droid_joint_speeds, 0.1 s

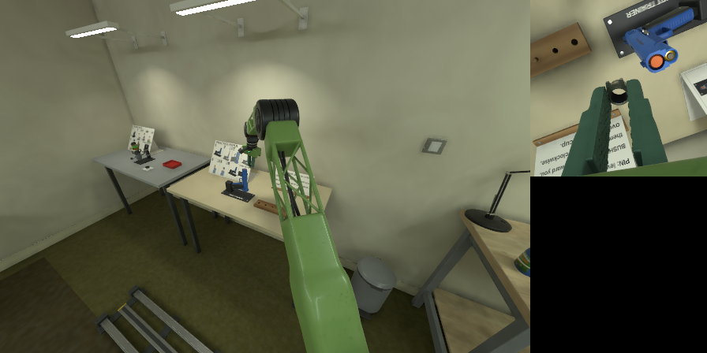R joints 0 46 68 4 63 -133, 1042 15 261, 7 7 -100, 75 65 10, 17. Torso joints 633. Base. Head -14 29. Camera 28 173 761, 85 -21 -49, -24 -97 0

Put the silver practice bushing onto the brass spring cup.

[-0.08, 0.16, -0.33, 0.00, 0.17, -0.32, 1.00, 0.001, 0.000, 0.000, 0.00, 0.00, 0.00]
